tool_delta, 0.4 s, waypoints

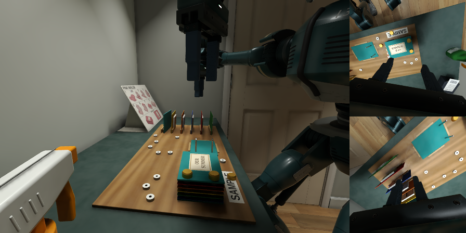R 104 48 695, 0 100 0, -53 0 -85, 27. L 53 -15 305, 0 100 0, -57 0 -82, 67. Base. Camera 887, 0 21 98, 100 0 0

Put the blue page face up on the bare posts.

R475471523500500551500 L469425530500500552500 B500500500
